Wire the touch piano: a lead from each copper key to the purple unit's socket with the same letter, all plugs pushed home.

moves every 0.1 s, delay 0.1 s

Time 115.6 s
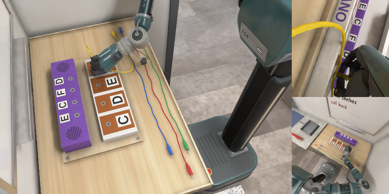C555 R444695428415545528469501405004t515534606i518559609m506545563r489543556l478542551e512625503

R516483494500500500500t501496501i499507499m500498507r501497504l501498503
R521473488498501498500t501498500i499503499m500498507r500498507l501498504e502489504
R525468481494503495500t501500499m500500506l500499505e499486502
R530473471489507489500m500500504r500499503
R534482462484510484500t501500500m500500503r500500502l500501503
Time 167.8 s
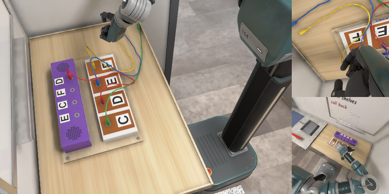C555 R460656446424524560520597486011t517529606i518565608m506543575r490540566l479539560e505600493

R508510521516493476500
R507511521514492476500
R506513520512492475500
R506515520511492474500
R504517520509491474500
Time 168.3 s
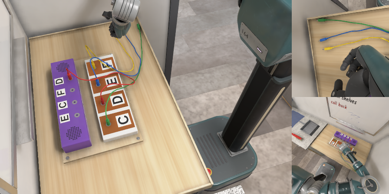C555 R464663457430542558560578516011t517529606i518565608m506543575r490540566l479539560e505602494

R503520519506491473500
R501522519505492473500e498504498
R500524518503491473500
R498528518501491473500
R497532517500492473500
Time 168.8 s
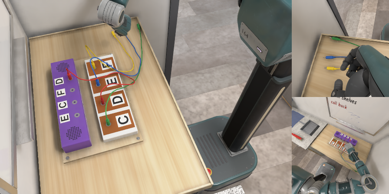C555 R465676468449568552586538534011t517529606i518565608m506543575r490540566l479539560e504605494

R495533515498492475500
R494531513497493478500
R496524510498495483500
R498517506498496488500
R500509503499498493500
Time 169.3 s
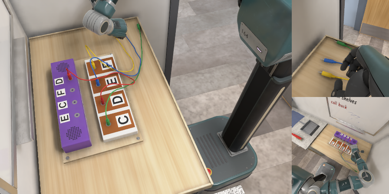C555 R463691474473585546590505543011t517529606i518565608m506543575r490540566l479539560e501611489

hold
hold
hold
R500505506
R500511513500500500500
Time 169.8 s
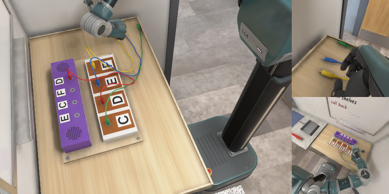C555 R463694475478587545590500544011t517529606i518565608m506543575r490540566l479539560e500613488

R500515518501500499500e501506502
R500516518e500506500
R499515512e499506498
R499514507500500500500t500503500i500497500
R500510503t500505500i500495500
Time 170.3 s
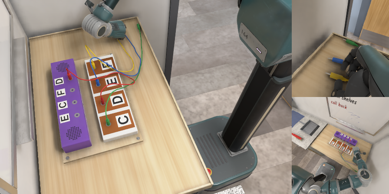C555 R462702484479586546590499544011t517529606i518565608m506543575r490540566l479539560e500616488

R501506501
Rt500503500i500495500
R502500499i500495500
Rt500502500i501495500
Rt500501500i500499500
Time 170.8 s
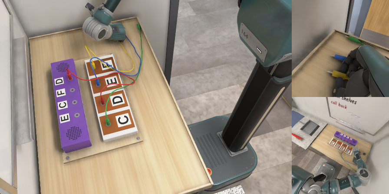C555 R462705484479586546590499544002t517534607i518558608m506543575r490540566l479539560e500617488

Rt500501498i500498498m500500499l500500499
R501498500t501504497i501495497m500500497r500500497l500500498
R501491500t501506496i501493496l500500497
R501483499500501500500t501507497i502492496m500500497r500500497
R500477495500504500500m500500497r500500497l501500498
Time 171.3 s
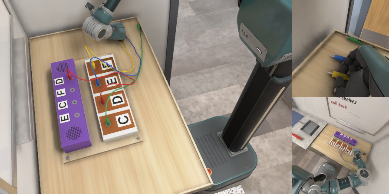C555 R462703484479587546590498544000t518535605i519556607m506543572r490540563l479539557e501615489

R498474492500508500500m500500497r500500497l501501498
R496475489500510500500m500500497r500500497l501501498
R496479488500511500500m500500497r500500497l500500498
R497484490500509500500m500500497l500500498
R499488493500507500500m500500497r500501497l500500498
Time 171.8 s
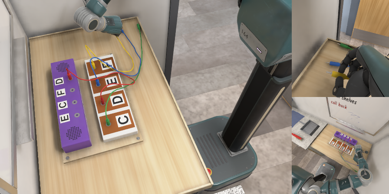C555 R460691480486587548595499530000t518535606i520556608m507543567r491540559l479540554e500612487

R500493496
R501497498m500501498l500501499
hold
Rm500501498r499501499l500501499
hold
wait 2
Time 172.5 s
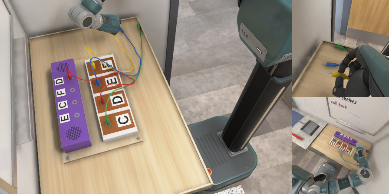C555 R460689479488587549597498526001t518535606i520556608m507545562r490542556l478541551e499612487

R502500500
hold
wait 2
R500492494502501505500
R499483487503502510500e500488499
R498474480504504516500
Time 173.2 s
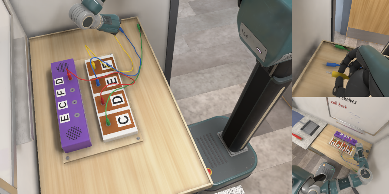C555 R459687477485585550597503525001t518535606i520556608m507545562r490542556l478541551e499610487

R497469476505505520500
R496467474505505523500
R495468473504506524500
R495471473503507525500
R494474472501507525500
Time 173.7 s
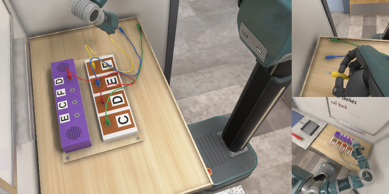C555 R456672466462572558592534519001t518535606i520556608m507545562r490542556l478541551e500603487

R494477472499506525500
R495479472497506525500e498488493
R495481473496507524500
R494482473494507524500
R493484473492507523500
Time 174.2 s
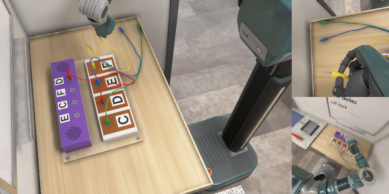C555 R451659452441550563569572507001t518535606i520556608m507545562r490542556l478541551e499597483

R493485473490507523500
R494487473489507523500
R494488473488507522500
R493490473487506521500e499497496
R493492473485506520500e499498496
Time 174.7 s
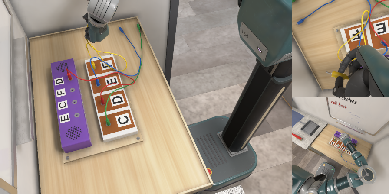C555 R446651436431533564529594482001t518535606i520556608m507545562r490542556l478541551e498595479

R494493474483505519500e499501498
R493494474482505518500
R493495474482505517500
R493497474481505516500
R494498474479504515500
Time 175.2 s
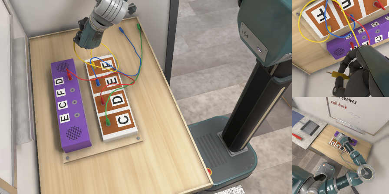C555 R442648424428529562497589455001t518535606i520556608m507545562r490542556l478541551e497596478

R494500475478503514500
R493501475478502513500
R493503475478502512500
R494504475477501511500e499513501
R494506475476500510500e500514504
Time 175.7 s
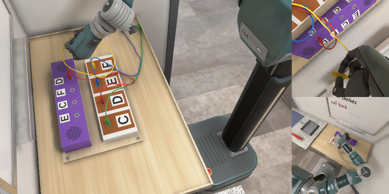C555 R437649409423535554472557423001t518535606i520556608m507545562r490542556l478541551e496603478

R494509476476500509500
R493512476475499508500
R493516475475498507500
R493520477476498506500
R494530482479498505500
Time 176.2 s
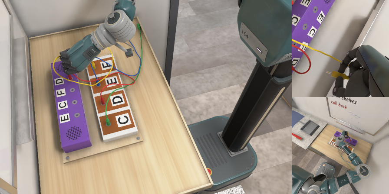C555 R433655396418543537467517407001t518535606i520556608m507545562r490542556l478541551e496612479

R495539489484498504500e503533500
R497542499491499503500e504527501
R498539506
R498531510
R498522511
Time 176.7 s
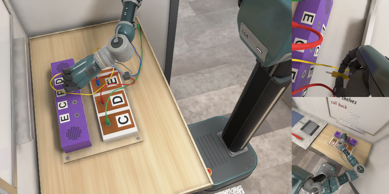C555 R429677393414545525468493405001t518535606i520556608m507545562r490542556l478541551e498629480

R499510507
hold
R501499500
hold
hold
R501502500501500499500
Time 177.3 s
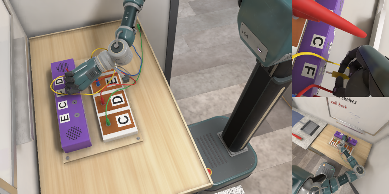C555 R429681396414545525469493405001t518535606i520556608m507545562r490542556l478541551e499630481

R501505500
R501505499
R502505499
R501504499
R501503499
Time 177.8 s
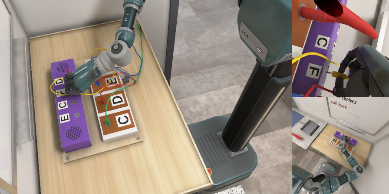C555 R429683396415546525468494405001t518535606i520556608m507545562r490542556l478541551e499631480

R501503499
R502502500
R502501500
hold
hold
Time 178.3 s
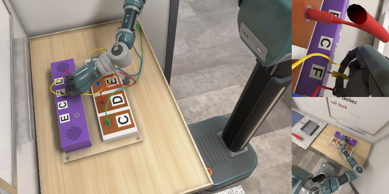C555 R429684396415546525468494405001t518535606i520556608m507545562r490542556l478541551e499632480

hold
R502501500t501510495i501490494m500500501r500501500
R502502500t502518490i502483489m500500502r500501501l500500501
R502503500t504524484i504477483m500500501
R503505500t504524484i504477482r500501500
R503507500i505476481m500500499l500500499
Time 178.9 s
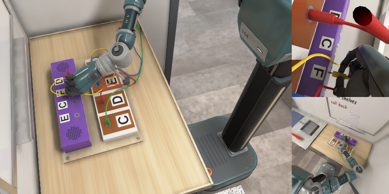C555 R429685396415546525468494405000t517535606i519556608m507545564r490543557l478541552e499633480

R502508500t505525483
R502508500r500500499
R502509500500500499500
R502511500
R502513501e500502499
